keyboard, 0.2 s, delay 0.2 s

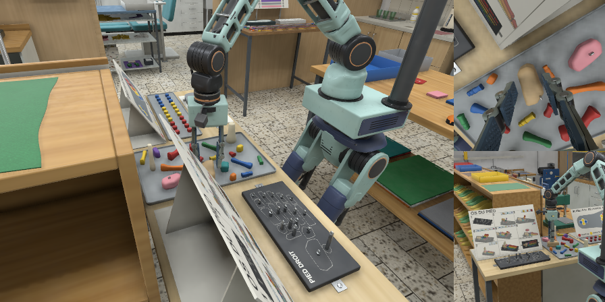R -39 460 649, 1 100 0, -99 1 -15, 44. Base. Camera 1389, 1 55 83, 100 -3 0

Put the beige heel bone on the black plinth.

> f14
